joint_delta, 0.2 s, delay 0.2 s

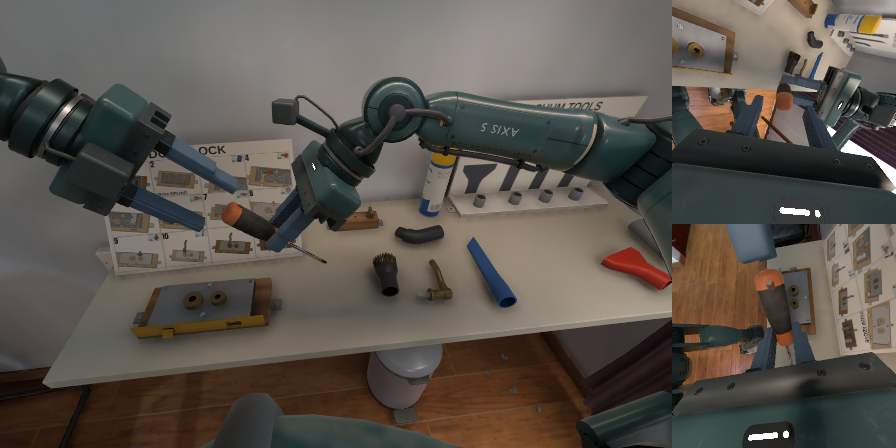R joints 91 44 -81 115 -70 57 -22, 399 -12 180, 0 69 -72, 100 0 0, 23. L joints 96 49 -75 113 119 -66 64, 400 55 245, 0 -69 -72, 0 -72 69, 56. Torso joints 252. Base. Head -14 41. Camera 111 -21 441, 73 -19 -66, -25 -97 0

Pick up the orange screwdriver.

R499501500500500499499478 L481461454522436575537500
